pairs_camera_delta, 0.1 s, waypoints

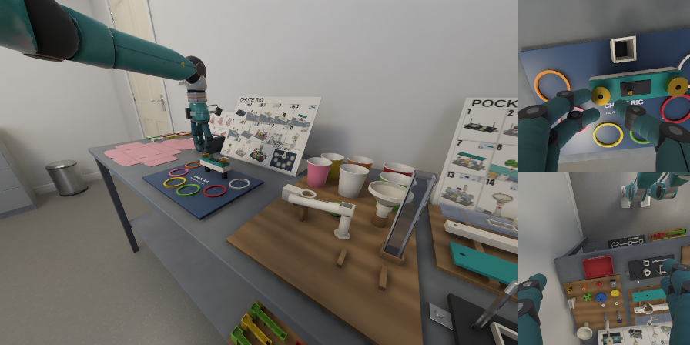R 358 -7 -231, 0 91 40, -70 -29 66, 126, tips 0 -75 146, 12 74 147, -12 74 147. L -192 -87 604, 0 91 41, 65 31 -69, 19, tips 0 20 144, 12 -22 147, -12 -12 145. Base. Head 46 24. Camera 270, 0 -91 -41

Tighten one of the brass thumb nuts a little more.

R: position x=-1 y=+0 z=+0 rotation rx=+0.4 ry=+0.2 rz=-0.5 index index_x=+0 index_y=+0 index_z=+0 middle middle_x=+0 middle_y=+0 middle_z=+0 | L: position x=+15 y=-4 z=-25 rotation rx=-0.1 ry=-0.3 rz=-0.1 grip=+10 thumb thumb_x=+0 thumb_y=+3 thumb_z=+0 index index_x=+0 index_y=-2 index_z=+0 middle middle_x=+0 middle_y=-11 middle_z=+1 | base forward=+0 left=+0 turn_left=+0.0 | head pan=-0.3 tilt=+0.0
